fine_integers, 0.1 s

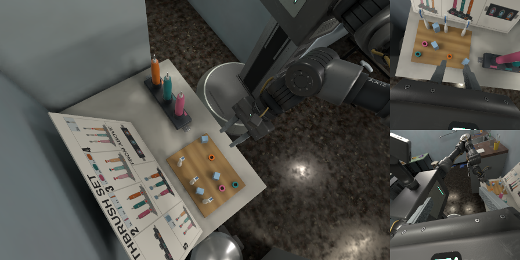R 351 -138 1288, -28 89 -35, 96 29 -5, 110. L 503 334 904, 56 2 -83, 5 -100 1, 41. Base. Camera 754 426 1500, -27 -24 -93, -87 49 12
35074,-13769,128790,-12288,-15984,-7966,11000,50293,33420,90371,-29952,-815,-9119,4079,0,0,0

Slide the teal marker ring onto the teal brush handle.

35040,-13805,128785,-12282,-15990,-7966,11000,50704,38305,88488,-29427,-2911,-8983,3582,13,0,4
